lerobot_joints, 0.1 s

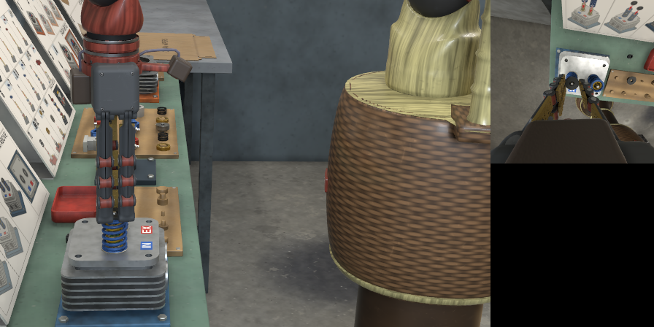R joints -50 32 22 76 0 50 27, 469 516 151, 0 0 -100, 39 -92 0, 29. Torso joints 251. Camera 225 1397 534, 9 -94 -34, -99 -11 5
{"j1.pos": -49.7, "j2.pos": 32.4, "j3.pos": 22.0, "j4.pos": 75.5, "j5.pos": -0.2, "j6.pos": 49.7, "j7.pos": 27.1, "grip.pos": 22, "t1.pos": 250.6}

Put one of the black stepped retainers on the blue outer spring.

{"j1.pos": -49.7, "j2.pos": 32.4, "j3.pos": 22.1, "j4.pos": 75.5, "j5.pos": -0.1, "j6.pos": 49.6, "j7.pos": 27.1, "grip.pos": 31, "t1.pos": 250.6}
